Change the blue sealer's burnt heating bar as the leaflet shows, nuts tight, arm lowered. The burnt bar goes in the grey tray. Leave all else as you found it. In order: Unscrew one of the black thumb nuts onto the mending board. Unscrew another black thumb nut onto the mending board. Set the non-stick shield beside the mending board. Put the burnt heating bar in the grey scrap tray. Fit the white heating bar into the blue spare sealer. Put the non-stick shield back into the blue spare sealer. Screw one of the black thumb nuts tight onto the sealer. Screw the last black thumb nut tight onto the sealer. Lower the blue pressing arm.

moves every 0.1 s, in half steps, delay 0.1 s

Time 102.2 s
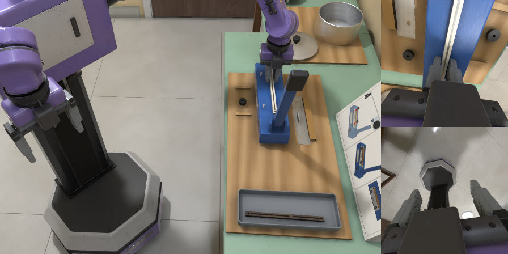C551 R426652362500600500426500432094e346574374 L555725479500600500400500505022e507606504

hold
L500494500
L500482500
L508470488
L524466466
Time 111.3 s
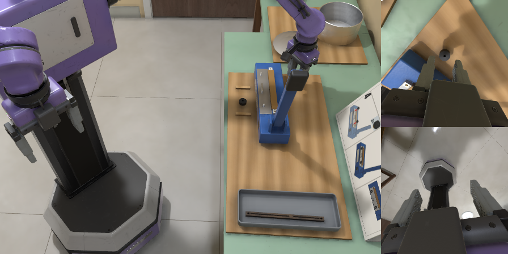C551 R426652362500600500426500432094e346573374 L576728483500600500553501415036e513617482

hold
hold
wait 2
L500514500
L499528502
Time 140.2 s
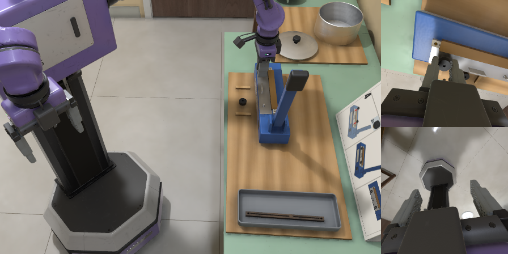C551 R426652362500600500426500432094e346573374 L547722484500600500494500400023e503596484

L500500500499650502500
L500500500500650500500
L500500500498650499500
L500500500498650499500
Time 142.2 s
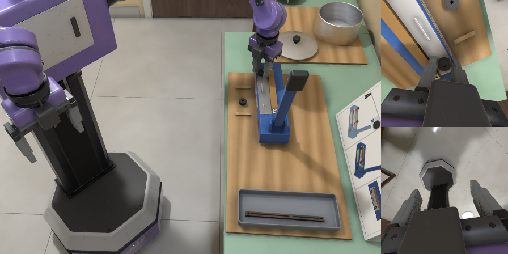C551 R426652362500600500426500432094e346573374 L547723484500600500426500567031e502602513

L500500500500388500500
L500500500500364500500
L500500500500354500500
L500498500500352500500
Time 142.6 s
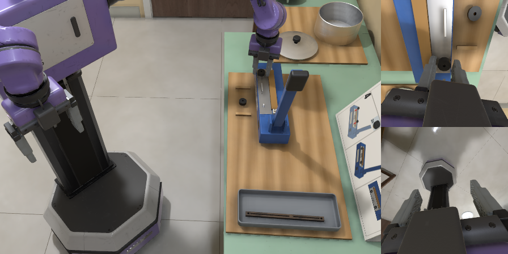C551 R426652362500600500426500432094e346573374 L547723484500600500401500514031e503600506

L500498500500350500500
L500500500500350500500
L500500500500350500500
L500500500500350500500
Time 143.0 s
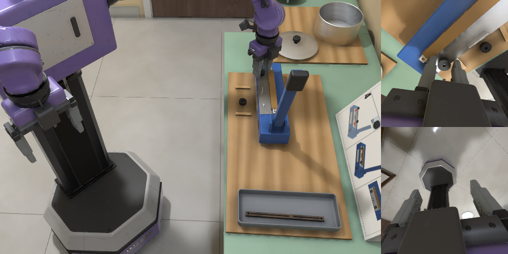C551 R426652362500600500426500432094e346573374 L547722484500600500424500435031e503597495

L500500500500350500500
L500500500500350500500
L500500500500352500500
L500500500500352500500
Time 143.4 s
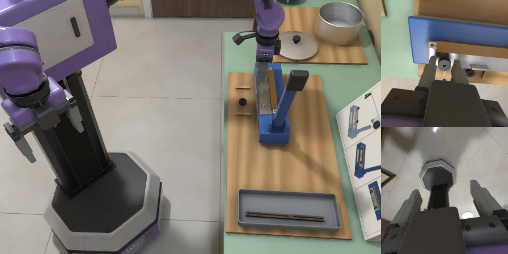C551 R426652362500600500426500432094e346573374 L547723484500600500498500400031e503596485

L500500500500352500500
L500498500500350500500
L500498500500350500500
L500500500500350500500
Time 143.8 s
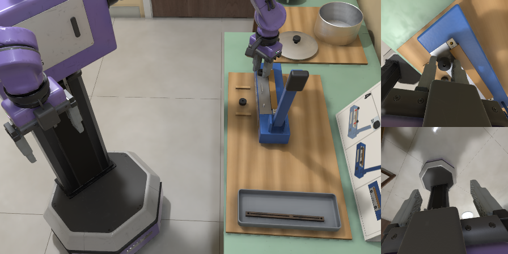C551 R426652362500600500426500432094e346573374 L547722484500600500573500431031e502597475

L500500500500350500500
L500500500500350500500
L500500500500350500500
L500500500500352500500
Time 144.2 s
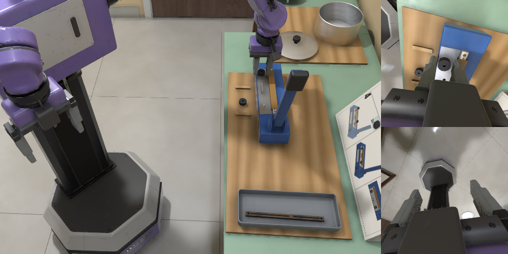C551 R426652362500600500426500432094e346573374 L547722484499600500600501508031e501600467

L500500500501376498469
L500500500501420498500
hold
hold
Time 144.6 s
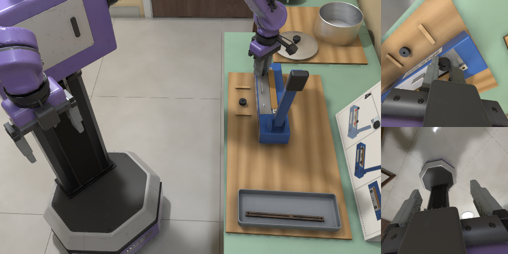C551 R426652362500600500426500432094e346573374 L547722484500600500575500566023e500602461

L500500500500522500500
L500500500500570500500
L500500500500612500500
L500500500500638500500
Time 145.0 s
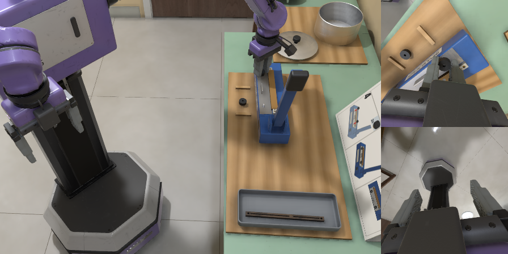C551 R426652362500600500426500432094e346573374 L547722484500600500586500552023e500602462

L500500500500646500500
L500500500498648499500
L500500500497650501500
L500500500497650501500
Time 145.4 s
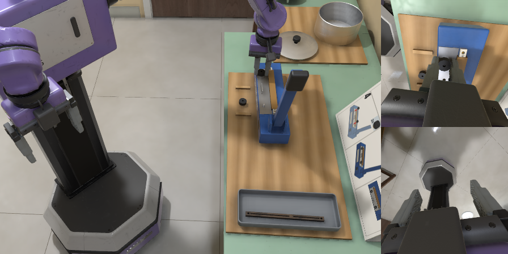C551 R426652362500600500426500432094e346573374 L547722484500600501597500474023e501599469

L500498500499650502500
L500498500500650500500
L500498500500650500500
L500498500500650500500
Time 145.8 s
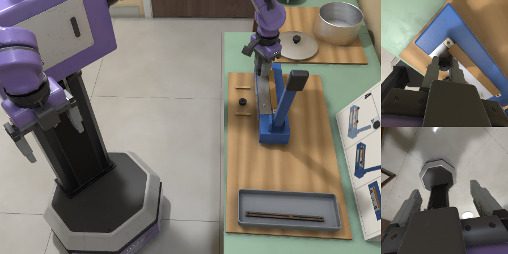C551 R426652362500600500426500432094e346573374 L547723484500600500545500411023e502597478

L500498500500650500500
L500498500500650500500
L500498500500650500500
L500498500499650502500
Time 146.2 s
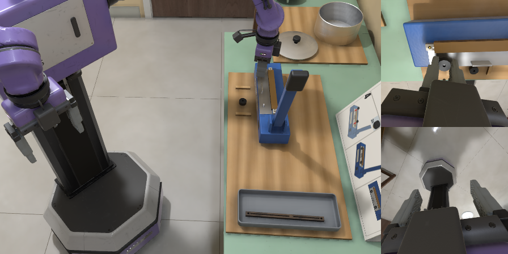C551 R426652362500600500426500432094e346573374 L547723484500600500463500407023e503596487

L500498500499650502500
L500498500499650502500
L499498502499650502500
L499498502500650500500
